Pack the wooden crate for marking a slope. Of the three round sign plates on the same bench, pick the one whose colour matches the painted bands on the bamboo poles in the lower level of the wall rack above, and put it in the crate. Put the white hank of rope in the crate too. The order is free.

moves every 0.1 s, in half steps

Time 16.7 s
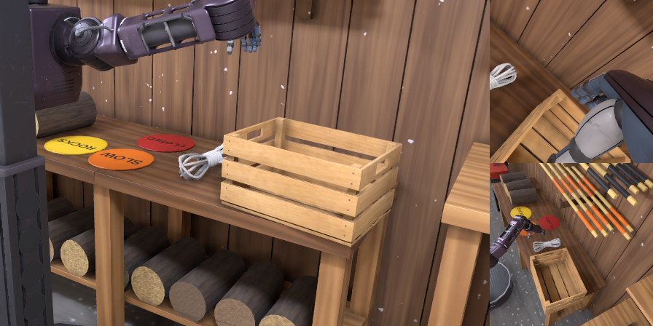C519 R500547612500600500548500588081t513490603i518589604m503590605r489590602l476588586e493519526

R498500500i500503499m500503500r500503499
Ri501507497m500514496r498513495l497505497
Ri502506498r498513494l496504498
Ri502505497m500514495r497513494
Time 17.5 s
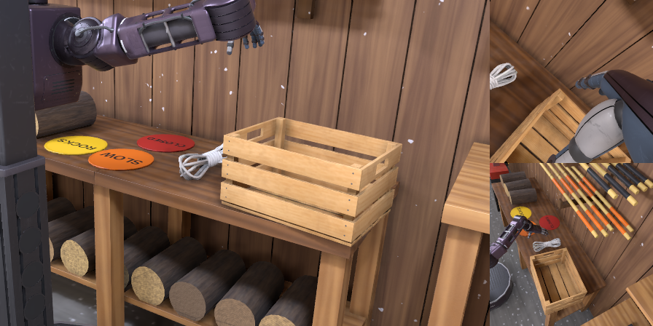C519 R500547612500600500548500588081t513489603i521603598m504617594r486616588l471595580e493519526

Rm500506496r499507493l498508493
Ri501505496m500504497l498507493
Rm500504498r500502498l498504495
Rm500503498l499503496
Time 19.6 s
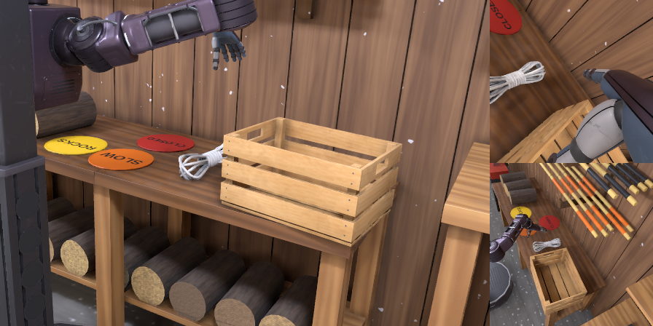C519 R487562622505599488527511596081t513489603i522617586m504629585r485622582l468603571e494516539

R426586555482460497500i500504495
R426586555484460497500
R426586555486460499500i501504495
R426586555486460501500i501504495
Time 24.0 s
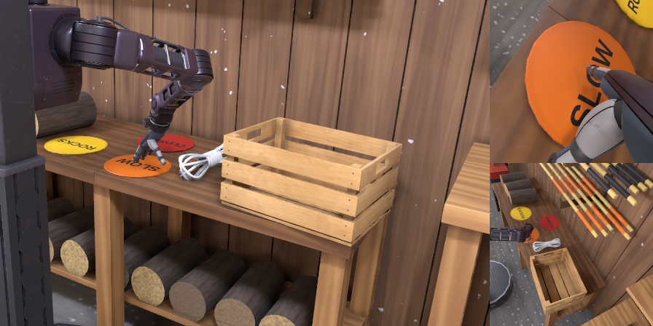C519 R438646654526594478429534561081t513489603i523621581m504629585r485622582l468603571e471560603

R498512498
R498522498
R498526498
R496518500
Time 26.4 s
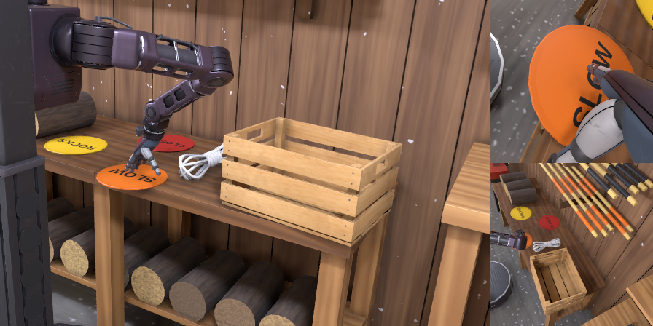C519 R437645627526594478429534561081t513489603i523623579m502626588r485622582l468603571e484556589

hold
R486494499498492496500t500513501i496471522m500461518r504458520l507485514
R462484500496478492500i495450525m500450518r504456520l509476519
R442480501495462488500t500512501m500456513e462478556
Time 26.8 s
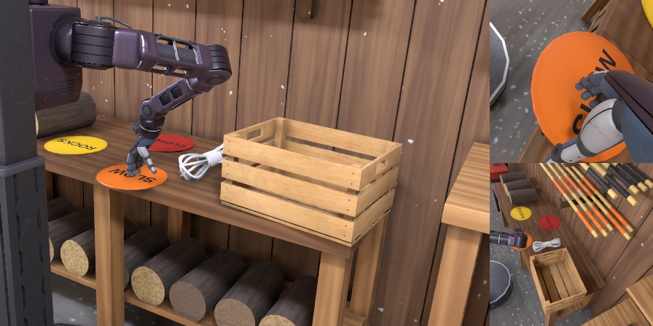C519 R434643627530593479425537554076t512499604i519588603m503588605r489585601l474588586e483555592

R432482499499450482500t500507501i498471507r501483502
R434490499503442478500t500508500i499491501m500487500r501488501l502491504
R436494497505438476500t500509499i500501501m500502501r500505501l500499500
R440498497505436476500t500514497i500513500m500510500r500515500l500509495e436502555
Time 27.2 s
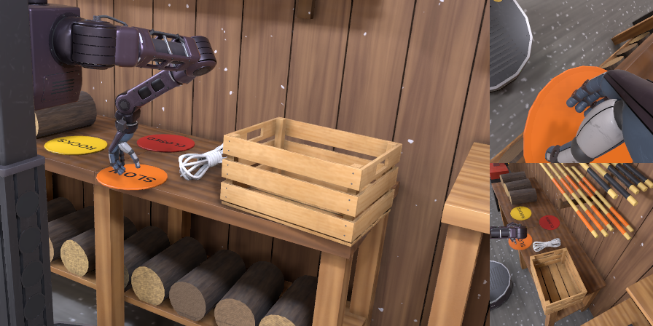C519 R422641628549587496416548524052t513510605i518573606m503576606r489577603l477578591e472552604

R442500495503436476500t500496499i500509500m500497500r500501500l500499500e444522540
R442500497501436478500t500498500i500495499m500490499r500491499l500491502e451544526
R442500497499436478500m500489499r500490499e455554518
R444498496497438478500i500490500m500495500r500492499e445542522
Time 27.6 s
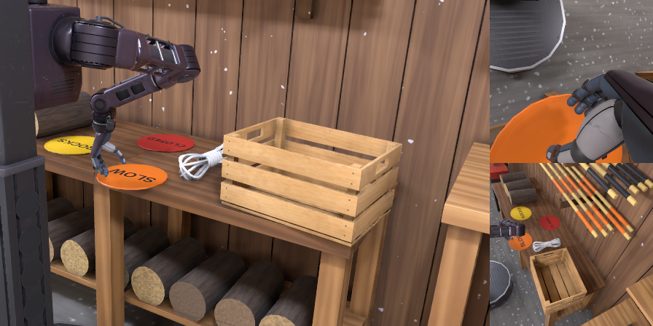C519 R411641628558579520421561488049t513510605i518572605m503571605r489574602l476572592e462559610

R444498496497438478500t500509499i500499500m500498500r500495500e431518533
R450510496499438476500t501520497i500495501m500495500e429520529
R458534496503440474500t500504500i500497500m500498500e434550513
R472558497509446470500t500493501i500498500e446580492
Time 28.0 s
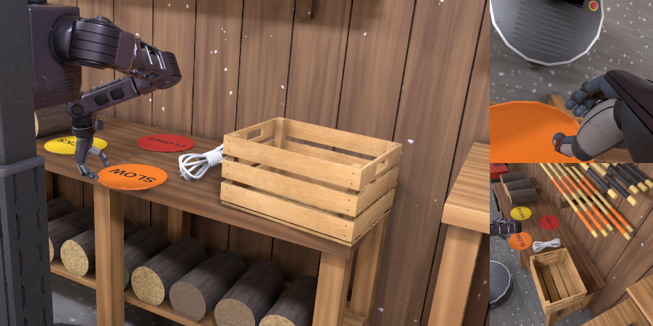C519 R403643628558571541440571462032t513523603i518568606m503567605r489569602l476571592e449565615

R492576502519458469500m500501500e455594476
R511568512527472467500e461572478
R525546525531486467500e458530498
R531522533531494471500e455494516
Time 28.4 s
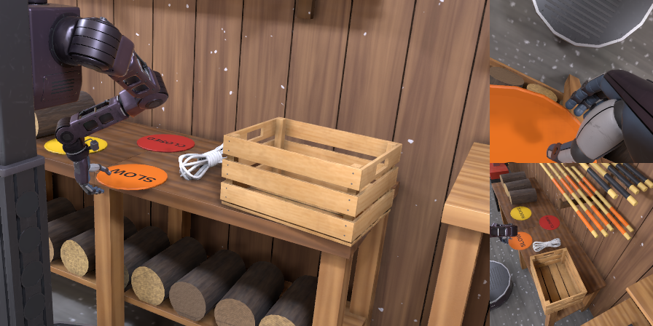C519 R405655632561547564468588466045t513511605i518568606m503568605r489569602l476571592e440578612

R529510533525498477500e459480522
R519506521517500485500e469484515
R511502512e484490509
Re496498502
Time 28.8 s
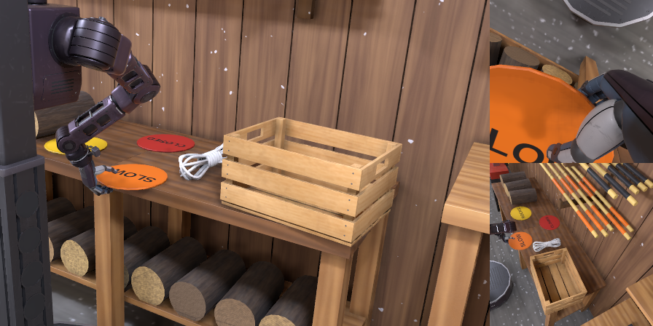C519 R409655636565534568476594475045t513511605i518568606m503568605r489569602l476571592e434575615

hold
hold
Rt501508500i500494500m500494500r500494500l500501500
Rt502518500i501494501m500494502r500490500
Rt502521499i501487499m500494502r500490500
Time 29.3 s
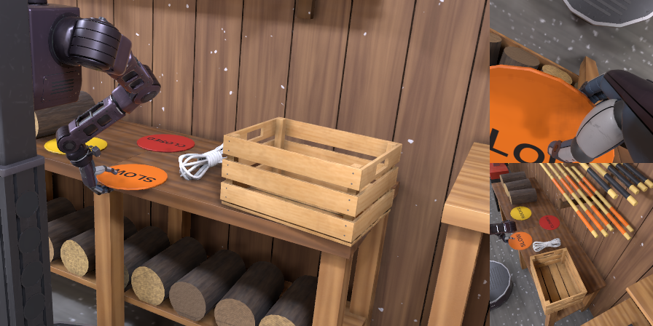C519 R409655636565534568476594475035t513517605i518564606m503564606r489564602l476572592e434575615

Rt502521498i501487498m500494502r500493500
Rt502516496i500487497m500492500
Rt503520494i499488497m500491500
Rt503524491i499490497m500490499
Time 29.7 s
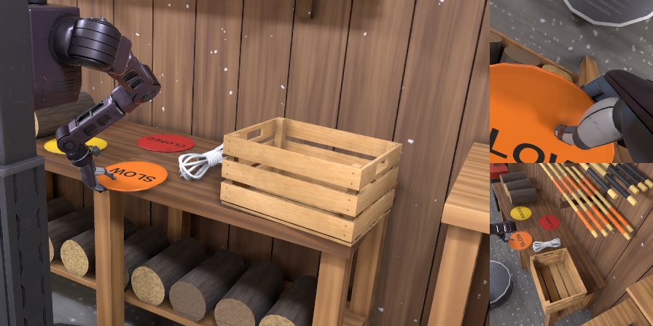C519 R409655636565534568476594475008t515532604i518550604m503556607r489557602l476572592e434575615

Rt502524490i499489496m500491498
Rt501524490i499489495
Rt500525489i499488495
R498504500498500500500m500497499
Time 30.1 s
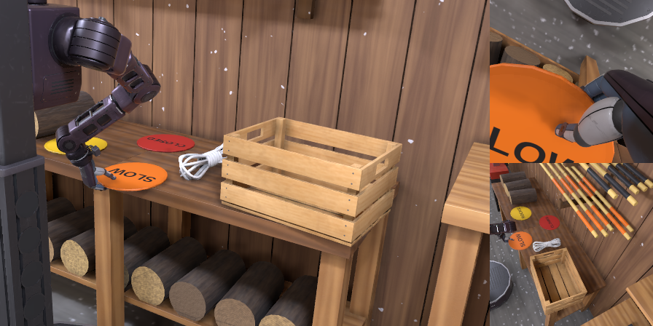C519 R409655636565534568476594476002t514533605i518548603m503549606r489557602l476572592e434575615

Rt500526488m501495498
Rt499526487m501494497
R502492502
R506472506500500500500e505466514
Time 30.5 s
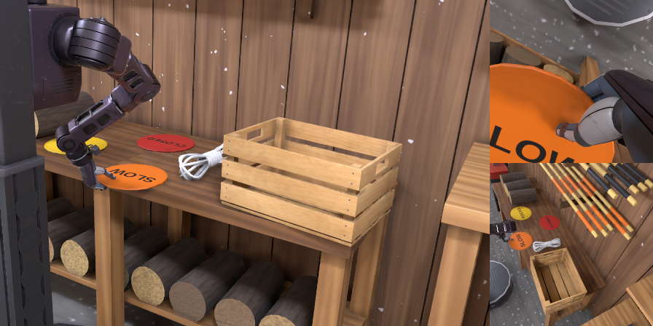C519 R409654636565534568477594475001t514535604i519549604m504549606r489557602l476572592e434575615

R513444511t497513493m499498499e507440524
R517420517502500498500t498513492m499495498e509414530
R521406519502500498500t498514491m500493497e513404527
R523402519t500519489m501491497e513400521
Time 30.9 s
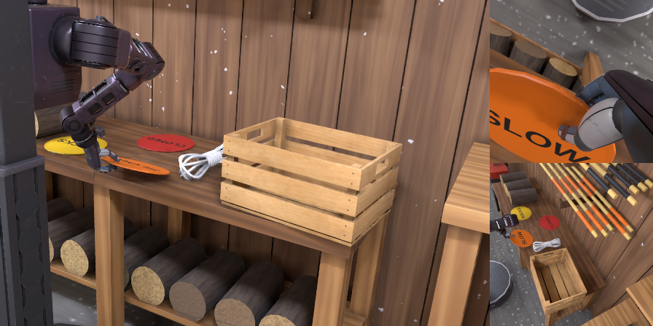C519 R412639639565533569477594476001t511534603i518547603m503548605r489557602l476572592e436561620

R525402519502500496500t502525486m501490496e519404513
R527402517502502496500i499491496e522408505
R533402515504504496500
R543402512504506496500
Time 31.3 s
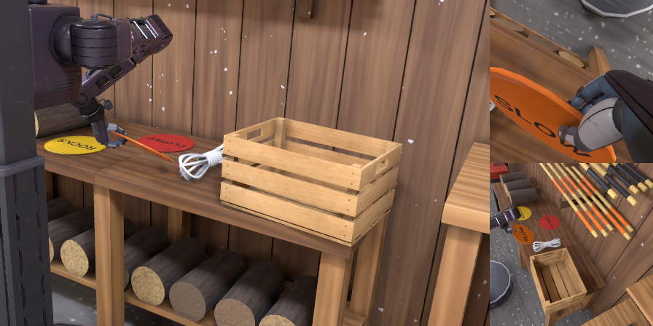C519 R418620642566531568478595478001t511533603i519546603m502547605r489557602l476572592e441542622

R552404510502508496500
R560408505502512498500
R570412499502514498500e546406464
R580418495502516496500e528388459
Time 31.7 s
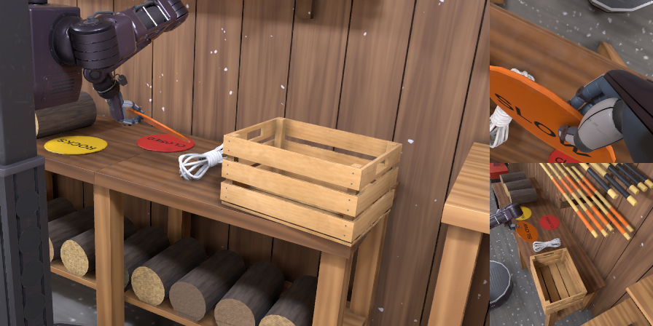C519 R429604643571530564478595480001t512533603i519546603m502547605r489557602l476572592e451526616

R590422490502518496500e522390451
R596426488502522496500e540410442
R599432484502524496500e555434434
R601436482502524496500e561450429
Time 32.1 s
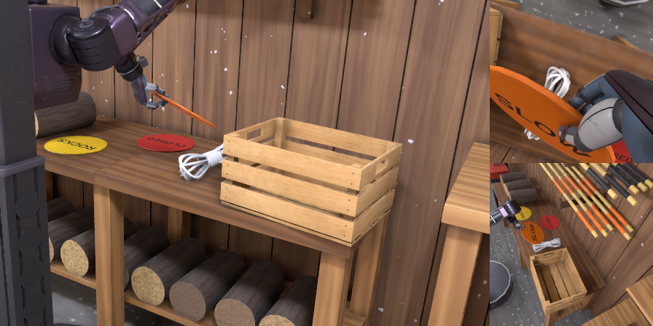C519 R450589641580528553477596484001t512533603i519546603m502547605r489557602l476572592e459508605

R603440480502524496500e559458425
R603444478502524496500e557466423
R605450473502526498500e553474424
R607456471502526498500
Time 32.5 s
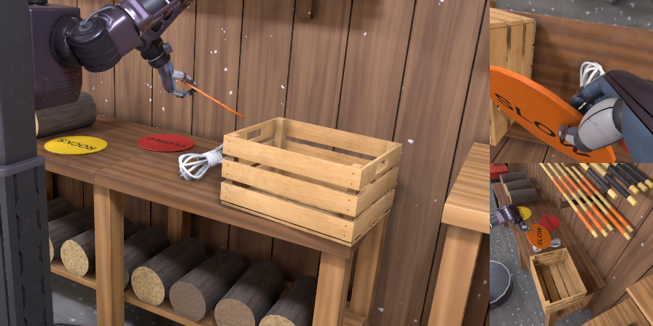C519 R471578636588527539475596489001t512533603i519546603m502547605r489557602l476572592e470501590

R609462469502528498500
R609470467500528498500e549506428
R609476463500528498500
R610482461500528498500
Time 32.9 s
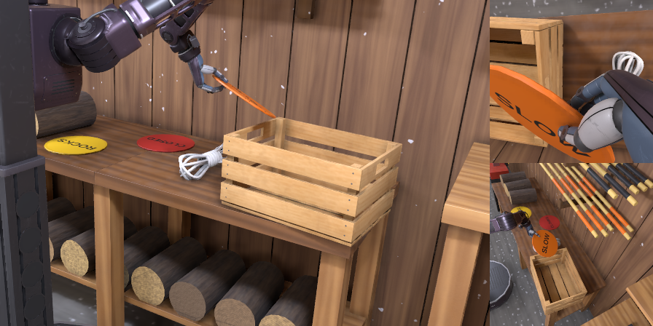C519 R493573629594527523474596494001t512533603i519546603m502547605r489557602l476572592e480501576

R610486459500530498500
R608492457500530498500
R608496457500530498500
R610498455500530498500
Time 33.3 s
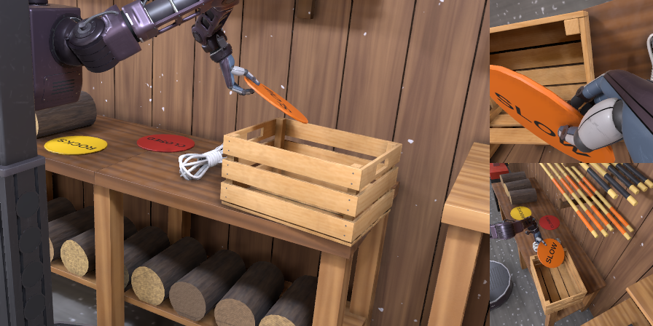C519 R516572620596527503473596499001t512533603i519546603m502547605r489557602l476572592e487505566

R610498457500530496500
R610498455500530496500
R600498460500528496500
R585498466500524496500
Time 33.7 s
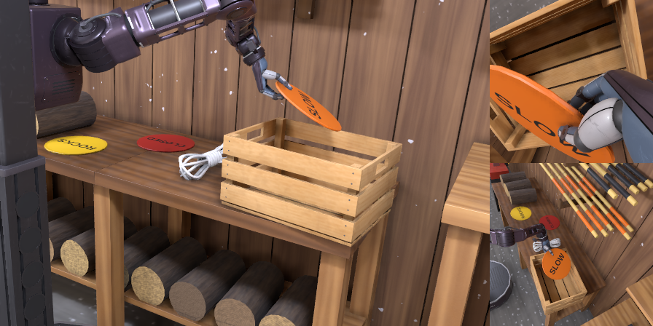C519 R535572612596526486474596504001t512533603i519546603m502547605r489557602l476572592e491512560

R557498478500516494500
R526496491
hold
hold
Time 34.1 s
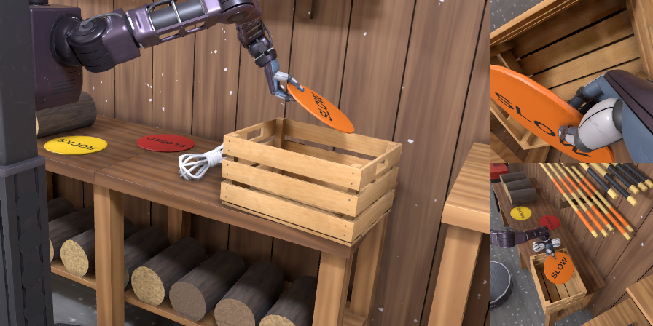C519 R542572609595524479476597505001t512533603i519546603m502547605r489557602l476572592e492514560

hold
hold
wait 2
R494496502
hold
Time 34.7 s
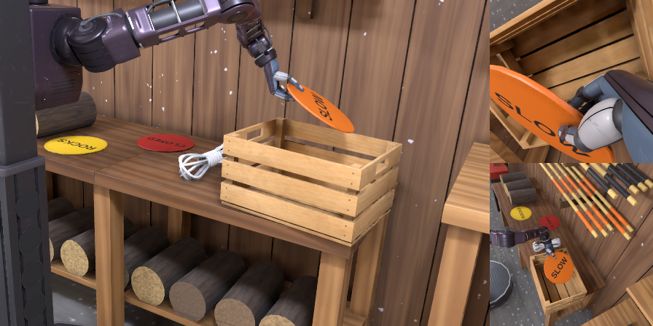C519 R542572609595524480476597505001t512533603i519546603m502547605r489557602l476572592e492514561

R496498500
hold
hold
R498524496500500504500e512528491
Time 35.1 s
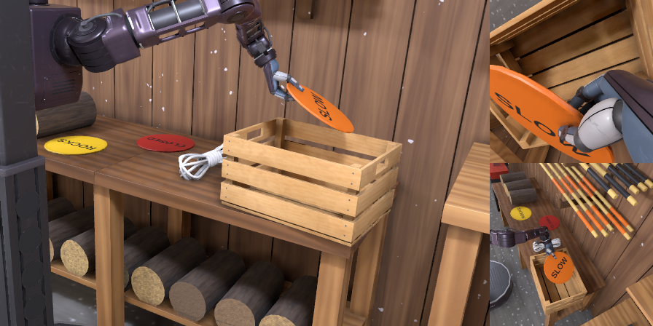C519 R542572609595524480476597505001t512533603i519546603m502547605r489557602l476572592e492514561

R498554492502500510500e518544489
R501588488503500518500e521562487
R503604488505500520500e519570487
R501612486505500522500e519582487
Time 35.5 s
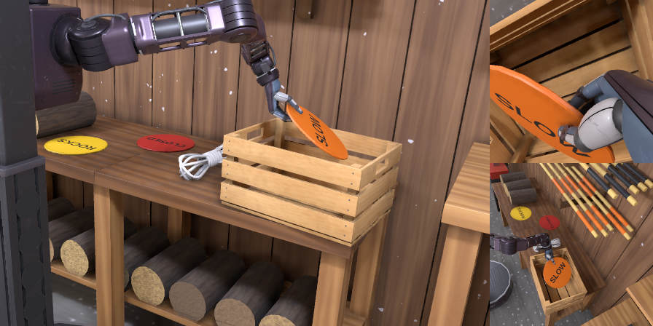C519 R543590607591536480465593507001t512533603i519546603m502547605r489557602l476572592e496524559

R499612486505500522500e514576491
R500606490505500524500e508572494
R498602494505500524500e504568504
R498596496505500522500e498558510
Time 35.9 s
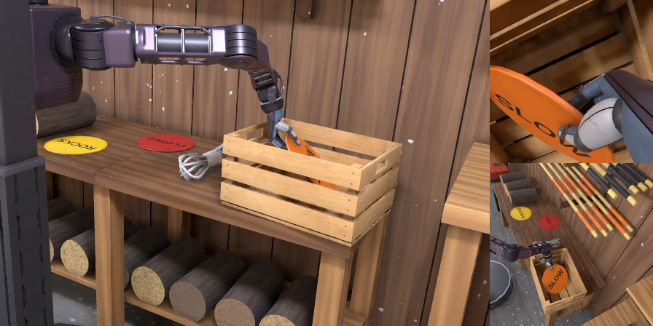C519 R543612606584551481450586510001t512533603i519546603m502547605r489557602l476572592e498539559

R494590500505498520500e497550520
R486578503507498518500e497542518
R478566505505500518500e495536518
R474554503505500514500
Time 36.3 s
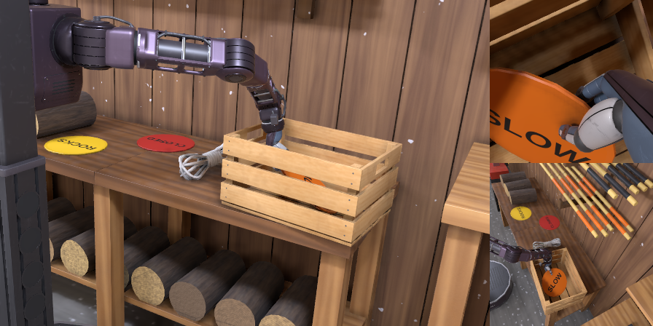C519 R541627606577562483440579513000t511535603i519547603m502548606r489557602l476572592e497547562

R472548505503500512500
R474538503502500510500
R480528503502500508500
R488514503
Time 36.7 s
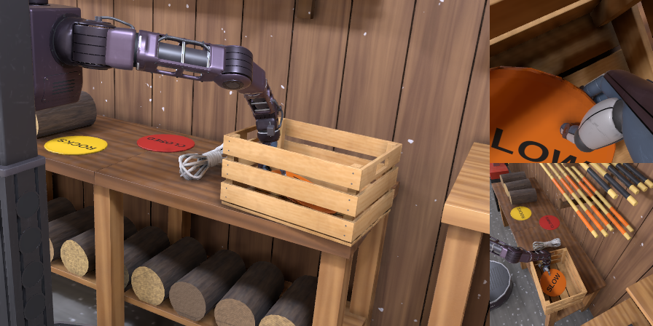C519 R537635607573566484435575514000t511536602i519549604m502549607r489557602l476572592e496552564

hold
R496498500500500502500
hold
hold
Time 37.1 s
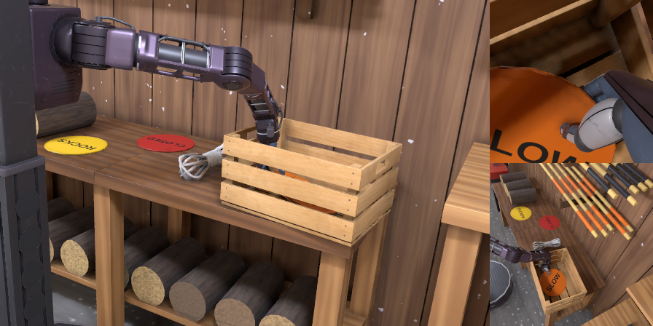C519 R536635607573567484435574514000t511536602i519549604m502549607r489557602l476572592e496552564

Rm502496497
R496500500500500502500t501512495i499494498m501498499
R496502500502500506500t500499500i500499500m500499500
R494506500503500512500t500497500i500502500m499501500r500502500l500502500
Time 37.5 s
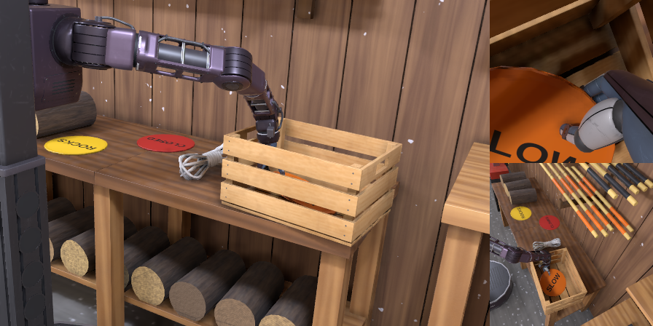C519 R536636607571568485433573515003t511534603i519550604m503550607r489557602l476572592e496553564

R494508498503500516500t500496500i500504500m499503500r500505500
R494508500503500518500t500489501i500511501m500511499r500510500l500509498
R494508500505500518500t501473501i500524501m500520499r500519500l500514494
R494508500505500518500t502465501i499540497m501526499r500523500
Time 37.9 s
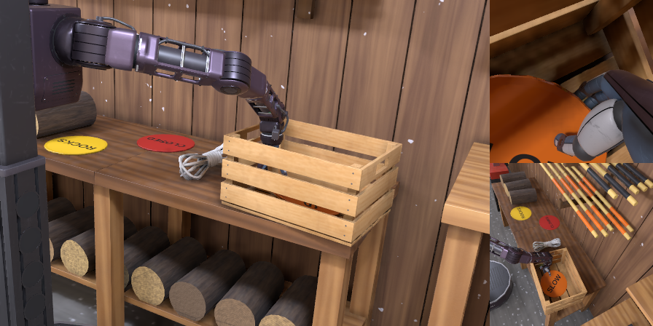C519 R535638608563576486425564516036t511517604i519568606m502564606r489571603l476583588e495555565

R494508498503500518500t501472501i499537494m501520500r500516500l500508496
R494508500503500518500t501485500i498521495m501513499r500508499l500502499
R492508502505500518500i499497501m501510498l500501500
R494508500505500516500i499488504m500507498
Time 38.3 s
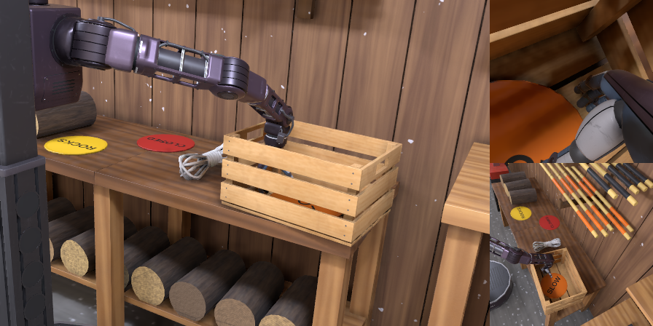C519 R534640608553584488418554518079t512496604i518592602m504584605r489583602l476588586e494559567

R494506498505500512500i500488504m500503499l500499501
R496506498502500508500m500499500l501497502
R496502500m500497501l500496502
R496500500500500502500
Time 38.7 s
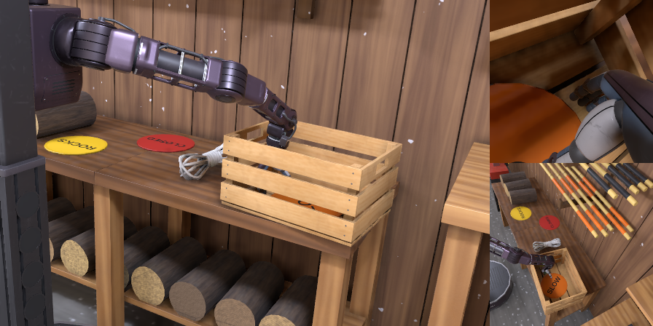C519 R533642608549587490415550518075t512496604i518583605m504584605r489584602l477583588e493561568

Rl500499501
hold
hold
hold
R500498498
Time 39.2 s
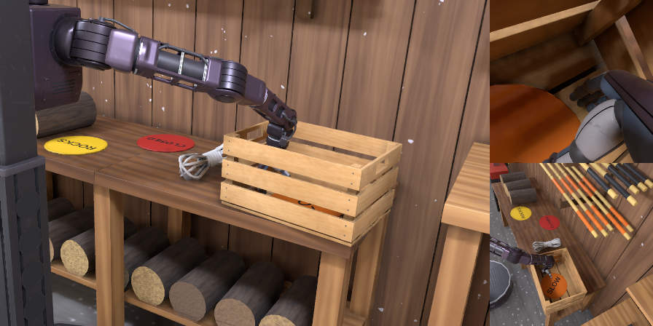C519 R533642608549587490415550518075t513496604i518583605m504583605r489584602l476583588e493561568

hold
R500498498
hold
hold
hold
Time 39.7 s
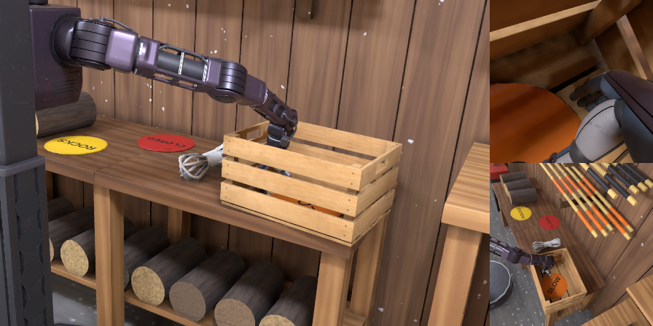C519 R533642608549587490415550518075t513496604i518583605m504583605r489584602l476583588e493561568

R496474500t500494499i500505500m500506500r500506500l500505497
R494450500
R492418500i500505499l500504498e521442467
R492400502m500502500e519434467
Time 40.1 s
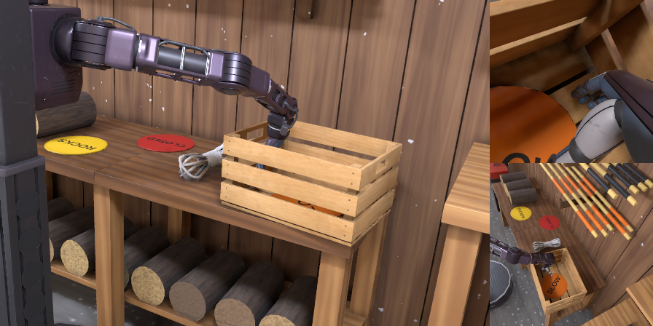C519 R533631608549587490415550518081t512490603i518588604m504589605r489589602l476588585e495555564

R494384506500504500500e515432471
R496380508500506500500
R498374510500506500500e507440482
R495376512500506500500e500430492
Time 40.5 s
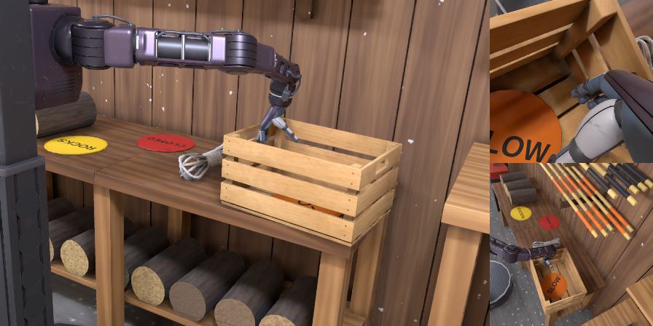C519 R533608609548587489416550521081t512490603i518589604m503589605r489589602l476588586e498543559

R483382523502508502500e496426502
R466394540506508504500e492434508
R446420558512508507500e493456514
R431448573518508509500e493470514
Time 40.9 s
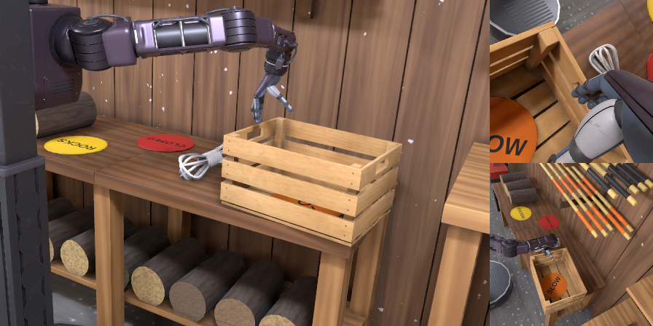C519 R525590618545589491416546528081t512490603i518589604m503589605r489589602l476588586e497530560

R419476582522506511500
R416494586523506513500
R414508586523506513500
R416520584523508513500
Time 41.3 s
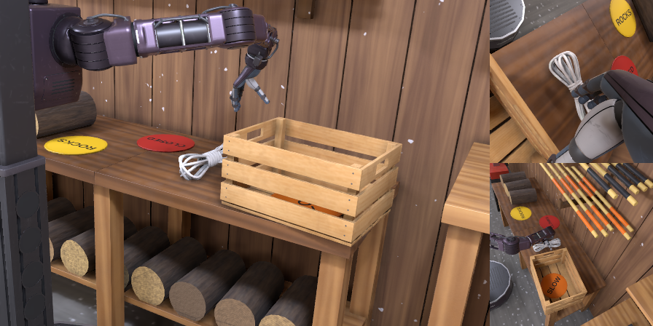C519 R509589635538593503414534538081t512490603i518589604m503589605r489589602l476588586e496529564

R417534582525510513500
R421546577523512513500
R425562573522512511500
R431574569521514511500e490538536
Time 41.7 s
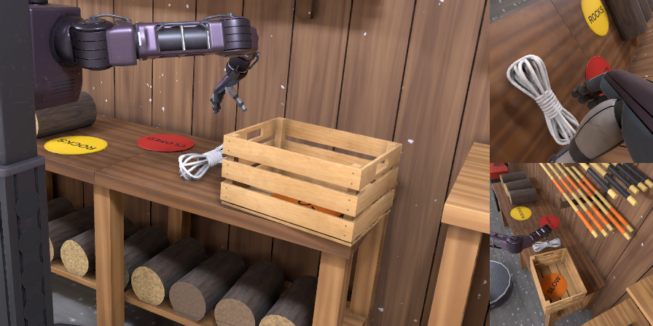C519 R494599650531594513415521549081t512490603i518589604m503589605r489589602l476588586e494535571

R437584563521514511500
R440592559519516511500
R444594554519514511500
R446594552517514511500
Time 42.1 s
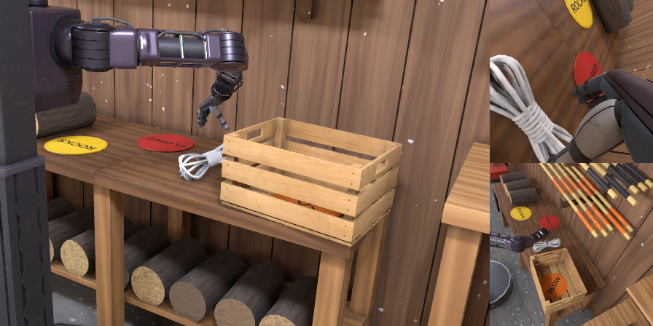C519 R484614660525595520419509558081t512490603i518589604m503589605r489589602l476588586e492545579

R454584544514512509500
R464566536512510507500e477550527
R479540521508506504500
hold
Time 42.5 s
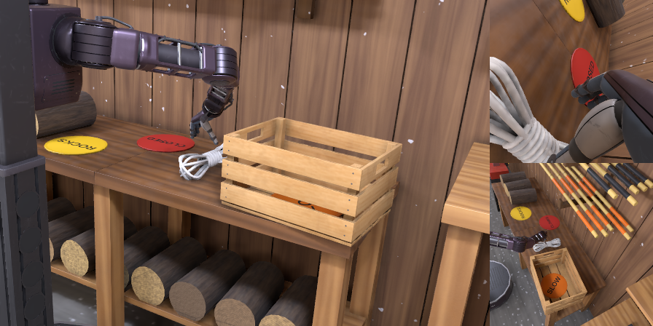C519 R477627668521594526423500563081t512490603i518589604m503589605r489589602l476588586e487555585

hold
hold
R502518502t500504501i500496501m500496500r500496500l500497502
R506540506t500507502i500493502m500498500
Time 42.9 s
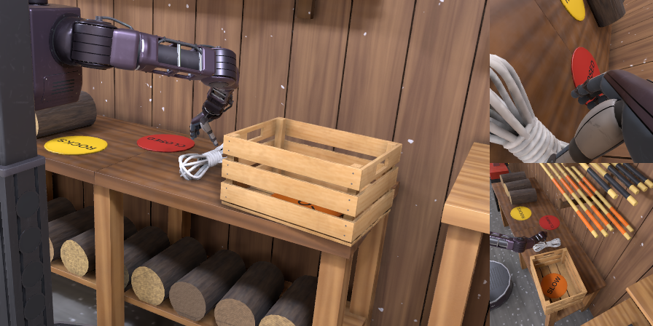C519 R477629668522594526423500563081t513492604i518587605m504588605r489587602l476587586e487556585

R510566510500498500500t500503501i500497501m500496500
R515574511m500498500
R514572509
R510558508500498498500
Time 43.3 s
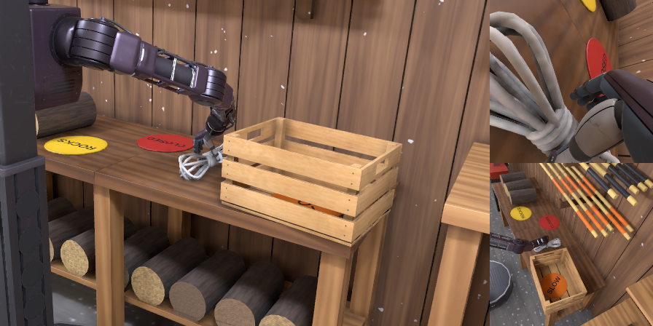C519 R480643671521594526422500563079t513494605i518585606m504585605r489586602l476585587e480569588

R504534504
hold
R500500500502500500500
hold
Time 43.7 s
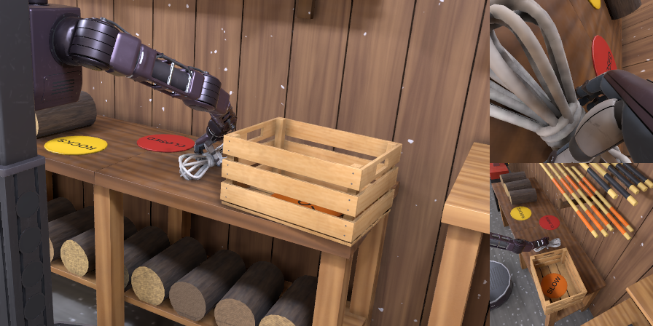C519 R481646671521594527421500562079t513494605i518585605m504585605r489586602l476585587e477573590

hold
hold
Rt500511500i500489500m500488500r500488500l501490504
hold
Rt500510500i500490500m500488500r500488500l500491503
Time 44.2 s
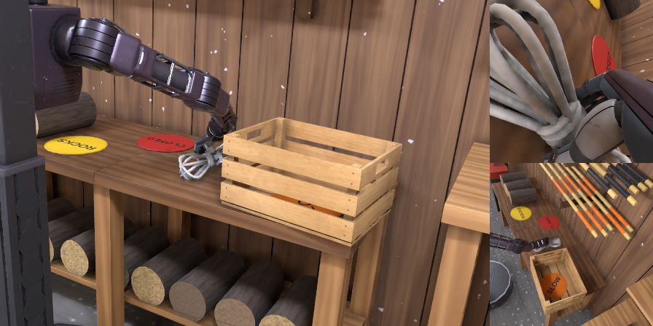C519 R481646671521594527422500562059t513503605i518575606m504575605r489575602l477576591e477573590

Rt500508499i500491499m500488499r500488500l500488501
Rt500510500i500490500m500488500r500488500l500486501
Rt500511500i500489500m500488500r500488500l500488500
Rt500499500i500488500m500501500r500501500l500489500
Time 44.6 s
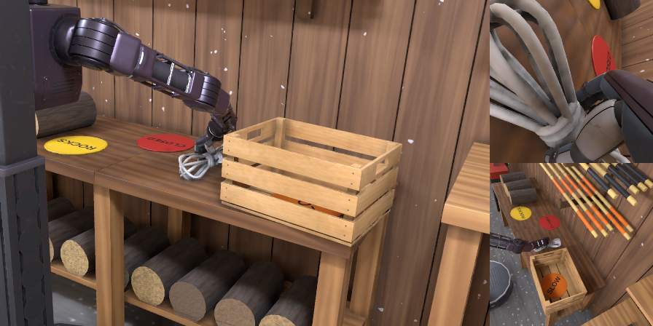C519 R481646671521594527421500562047t513505605i518565606m503565606r489566603l477562592e477573590

Rt500506499i500498499m500499499r501499500l500499500
Rt500521497i500494498m500497498r501498499l500502500
Rt502535493i500489497m500492498r501496499
R496498498t502536492i499485497m500491498r500495499
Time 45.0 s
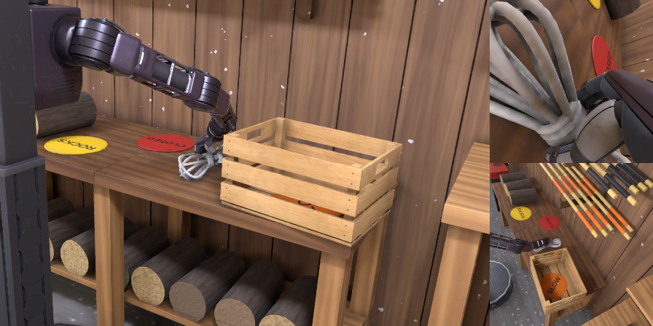C519 R481646671521594527422500562045t514508604i518565605m503567605r490567602l477562592e477573590

Rt502535492i499482497m500488498l500498500
Ri499482496
hold
Rt501535491m501488497
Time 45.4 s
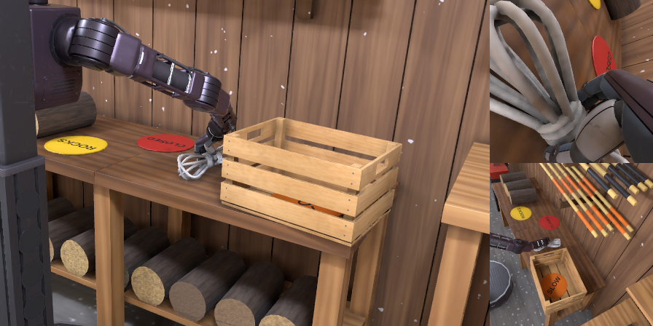C519 R481646671521594527421500562045t514508605i517564605m503566605r489567602l477561592e477573590

R498492500t499527495i500487498m501490498
R502470498498506498500t499525496i500488498m501491498r501496500
R504440496496512496500t498525496e538434490
R508406492492520496500t498527495i500487498
